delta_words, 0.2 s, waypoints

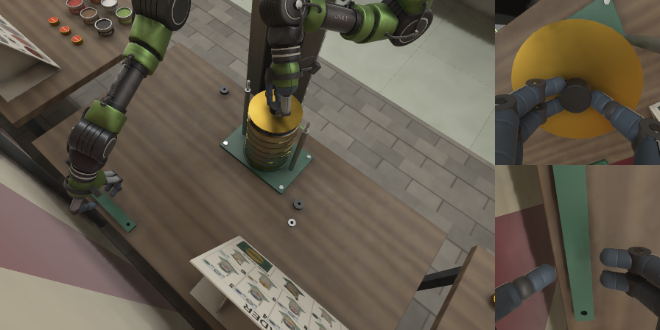R -352 817 307, 0 100 0, 66 0 75, 39, tips 0 -29 129, 12 28 130, -12 27 130. L 108 616 488, -1 100 1, 24 1 -97, 22, tips 0 20 145, 12 -20 147, -12 -19 147. Base. Camera 851, 5 89 46, 100 -6 0

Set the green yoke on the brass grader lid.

R down 25 close 1t500500500i500501500m500500500 L down 10 near 1 tipaway 1 close 15t500487496i500513496m500513496 B500500500
